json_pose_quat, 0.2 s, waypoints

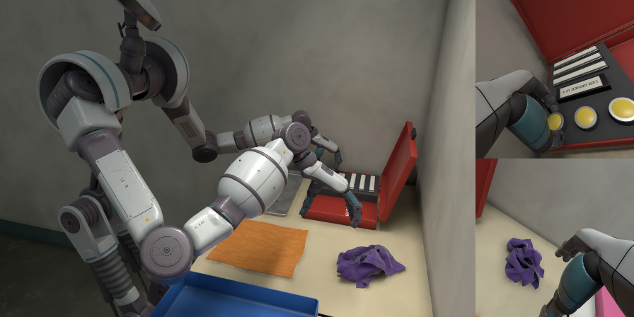R 694 -16 209, 0 0 -100, 100 0 0, 119, tips 21 -14 152, 30 130 154, 6 130 155. L 610 659 57, 4 1 -100, -95 -31 -4, 33, tips 21 -30 153, 30 -85 154, 5 -83 154. Base. Camera 785 -1063 802, -30 87 -38, 94 33 0
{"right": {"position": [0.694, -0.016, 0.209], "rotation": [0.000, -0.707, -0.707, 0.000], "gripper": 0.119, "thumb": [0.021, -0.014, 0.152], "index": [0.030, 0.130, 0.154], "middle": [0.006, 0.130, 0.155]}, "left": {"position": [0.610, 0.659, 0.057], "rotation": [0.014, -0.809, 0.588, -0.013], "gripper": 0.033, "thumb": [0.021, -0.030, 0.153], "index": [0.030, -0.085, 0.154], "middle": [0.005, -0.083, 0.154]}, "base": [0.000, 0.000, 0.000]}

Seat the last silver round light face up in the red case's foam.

{"right": {"position": [0.695, -0.016, 0.208]}, "left": {"gripper": 0.019, "thumb": [0.022, -0.048, 0.149], "index": [0.030, -0.075, 0.151], "middle": [0.006, -0.078, 0.153]}}
